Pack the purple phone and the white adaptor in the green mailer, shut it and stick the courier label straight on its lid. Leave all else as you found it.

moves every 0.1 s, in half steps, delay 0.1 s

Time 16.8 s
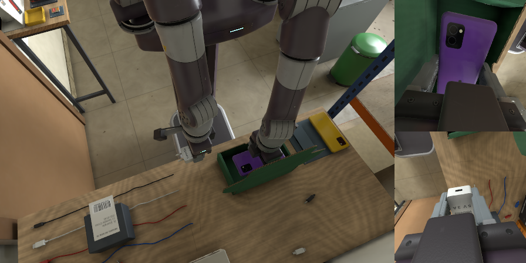C564 R497656307494600498534500406041e487535336 L547680311500600500464500593074e548560343

L497552512
L499556506
L501554503498500499500
L501548503
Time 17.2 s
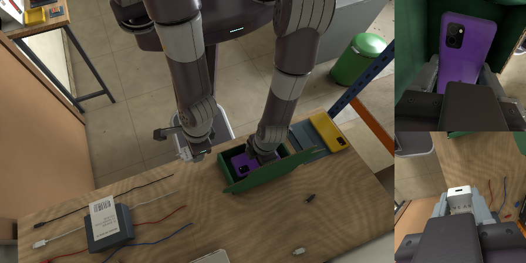C564 R497656307494600498534500406041e487535336 L547691313500600501464499593074e548570341

L499536502
L499522502
L499512502
L501506503
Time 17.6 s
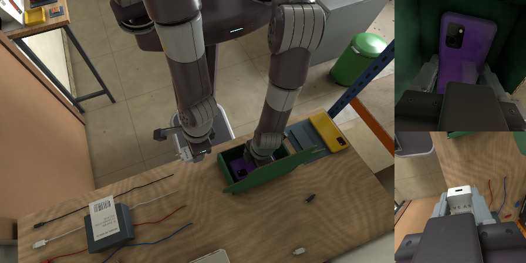C564 R497656307494600498534500406041e487535336 L547700313500600500464500593074e547578340

L501502503
L501504503500500500510
hold
L501504503
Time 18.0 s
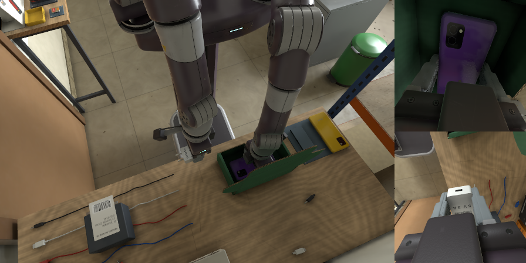C564 R497656307494600498534500406041e487535336 L547701313500600501464499593076e548579340

hold
L501498503
L501476503
L501454503
L501460503
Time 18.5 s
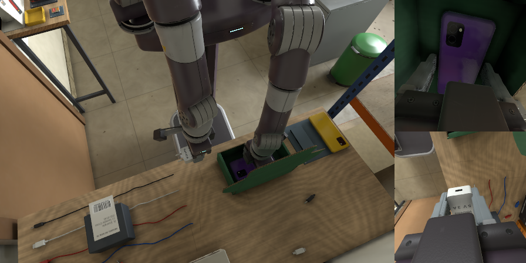C564 R497656307494600498534500406041e487535336 L547699313500600501464499593084e548577340

hold
hold
hold
L501454503
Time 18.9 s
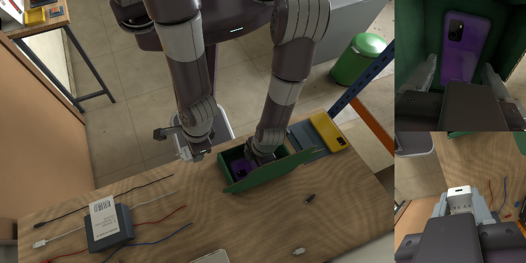C564 R497656307494600498534500406041e487535336 L547694313500600500464500593084e548573341

L505412508498500499489
L526408523494500499500
R504498505 L549426542489500495488
R526504504 L568440553484500495500
